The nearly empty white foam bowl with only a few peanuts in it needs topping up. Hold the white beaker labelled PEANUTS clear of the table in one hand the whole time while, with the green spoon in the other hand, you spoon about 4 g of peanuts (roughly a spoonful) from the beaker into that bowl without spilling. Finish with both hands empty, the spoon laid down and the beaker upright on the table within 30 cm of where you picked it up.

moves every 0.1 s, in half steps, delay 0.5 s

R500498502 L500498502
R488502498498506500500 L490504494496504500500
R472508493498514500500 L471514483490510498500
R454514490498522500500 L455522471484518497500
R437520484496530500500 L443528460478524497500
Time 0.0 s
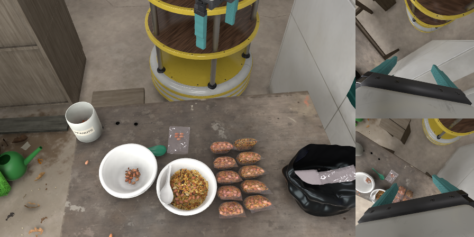C553 R518618405500600500566500575110e492490465 L601611477500600500566500575110e587481539

R429524480494534500500 L434532454476526497500
R427526480496536500500 L430532452476528497500
R429524480496536500500 L432532452474528497500
R429524480494534500500 L432532452474526497500
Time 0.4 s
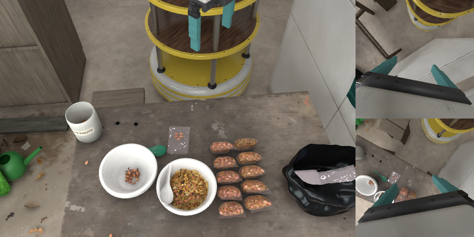C553 R514620404500600499571500570110e491490465 L597613474501600495570503572110e586481538

R427524482494534500500 L430530454474526497500
R427524480494536500500 L430530454474528497500
R427524480494536500500 L432530452474528497500
R429524480496536500500 L430532452476526497500
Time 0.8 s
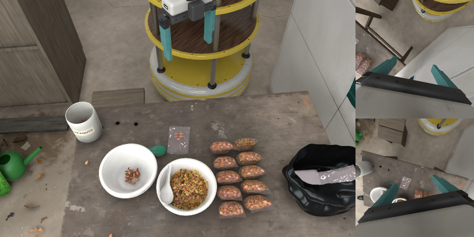C553 R499625399499600497587502549110e487494463 L583620463501598478583512554110e581483533

R429524480496536500500 L430532454476526497500
R427524480494534500500 L430530454474528495500
R427524480494534500500 L430528454474528495500
R425524481494536500500 L428530454474526497500
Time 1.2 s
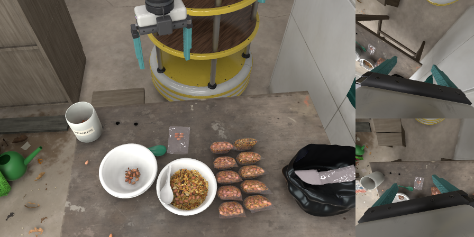C553 R485631395498600494596503527110e482498460 L569627453497592462592518536110e573488525

R429524482496536500500e473540485 L430530454474526497500e449560462
R429524482496534502500e473542485 L430530454474528497500e451562464
R427524480494534502500e477544485 L428528454474528497500
R427524480494534500500e479546485 L430530456474526497500
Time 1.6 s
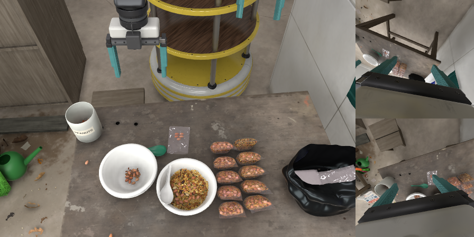C553 R467637389496600491600503497110e477505457 L552635441489583445598519509110e561497515

R427524480494536500500 L428530456474526497500
R427524480494536500500 L428528456476528497500
R429524482496534500500 L429528458476528497500
R431522482496532500500 L433528460476526497500
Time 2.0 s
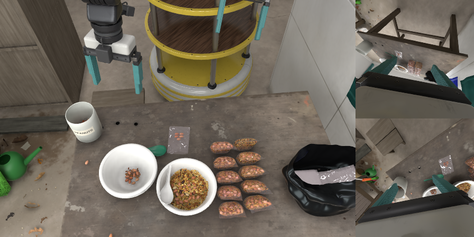C553 R451643384493599489595504470110e471513454 L536642430478572434598516485110e550509507

R441518486496528502500 L443524466478520497500
R458514491496522502500 L457516475484516499500
R476506495496512500500 L476508487490510500500
R490500498498504500500 L492502496
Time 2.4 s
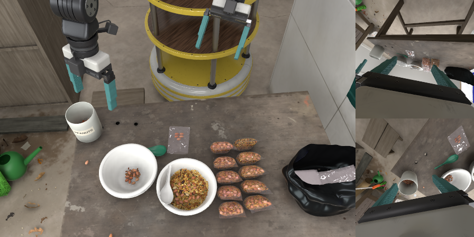C553 R434649380490599488583502445110e467523451 L520649420465560428592508463110e543524501

hold
hold
hold
hold
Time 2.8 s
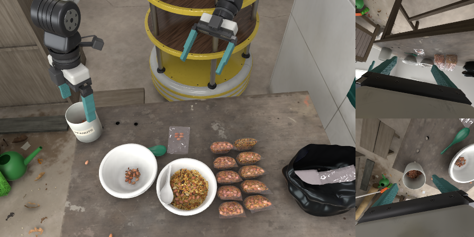C553 R423653376488599488571501430110e464533449 L508654413455551426586501449110e539537497

hold
R500494504 L502496504e492502502
Le492502502
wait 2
R500522502
R498548500
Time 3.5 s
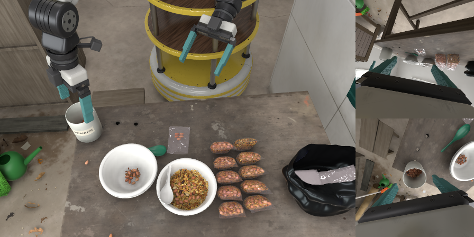C553 R423654376487598488570500429110e463535449 L508654413455550426586500448110e539539497

R498562500
R498564500
R500558500
R500544500
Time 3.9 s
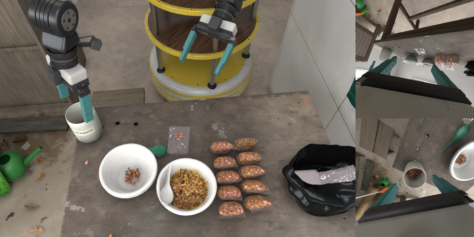C553 R423653376487598488570500429110e463534449 L508654413455550426586500448110e538539497

R500522502
hold
R498498502
hold
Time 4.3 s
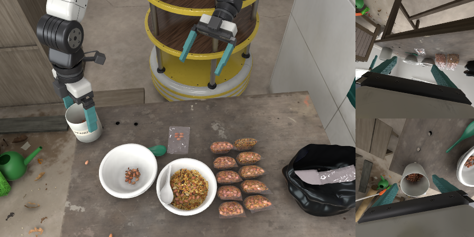C553 R422666376488599488570500429110e462545447 L508654413455550426586500448110e538539497

R500498502500500500497
hold
hold
hold
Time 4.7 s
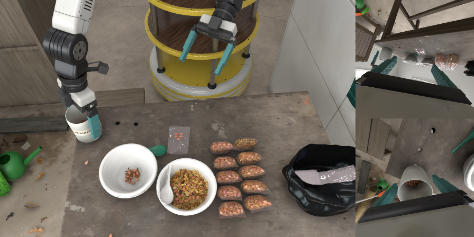C553 R422673375488599488570500429110e462551446 L508654413455550426586500448110e538539497

R500496502498500500497
R500496502498500500497
R500496502500500500497
R500498504500500500497
R500498504500500500497
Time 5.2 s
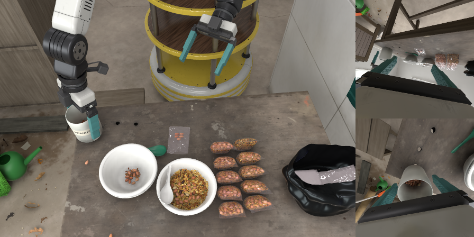C553 R422673375487599488570500429108e462551446 L508654413455550426586500448110e538539497

R500498502500500500497
R500498502500500500497
R500498502500500500497
R500496502500500500497
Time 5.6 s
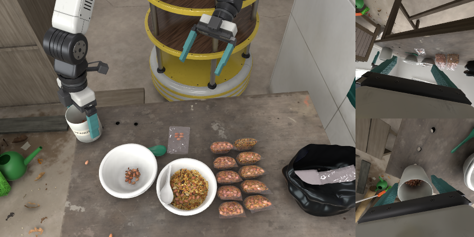C553 R422672375487598488570500429102e462550446 L508654413455550426586500448110e538539497

R500496502500500500497
R500498502500500500497
R500498502500500500497
R502498502498500500497
